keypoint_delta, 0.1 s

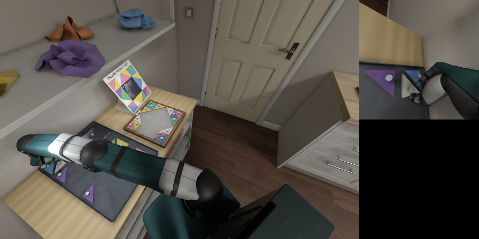R -657 716 319, 16 93 32, -94 24 -24, 11, tips 15 29 124, 15 66 125, 6 43 74. Base. Camera 769, 0 76 65, 100 0 0

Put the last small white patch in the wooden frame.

R500511500504499501495502499t500500500i500500500m500500500 B500500500
